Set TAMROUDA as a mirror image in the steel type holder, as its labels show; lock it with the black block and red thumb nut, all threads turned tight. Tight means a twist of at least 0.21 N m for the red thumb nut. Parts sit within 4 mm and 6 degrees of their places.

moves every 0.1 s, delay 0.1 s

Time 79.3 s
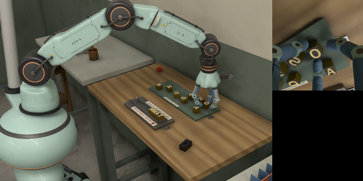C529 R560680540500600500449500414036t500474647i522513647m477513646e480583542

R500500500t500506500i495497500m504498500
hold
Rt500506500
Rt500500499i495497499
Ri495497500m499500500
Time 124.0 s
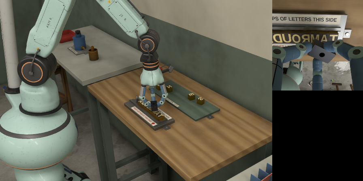C529 R504668532502600499509499400025t500481646i518510646m481511646e443544541

R475500547500478500500
R476499546500478500500
R478499542500480501500
R482500533501484501500
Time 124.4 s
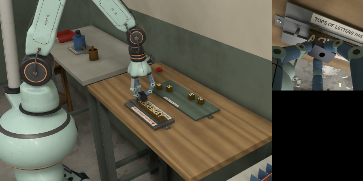C529 R491668554502600498544497410025t500481646i518511647m481511646e433540549

R487500524501488500500
R493500514501493500500
R498500506t500504498i486496493
R499502502
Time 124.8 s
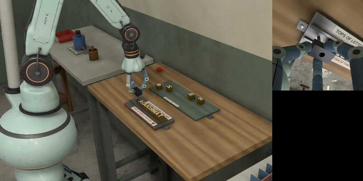C529 R487668561503600499554498416025t500481646i518511647m481511646e431539550

R500503500
R500503500i487496494m512497495
R500502500
hold
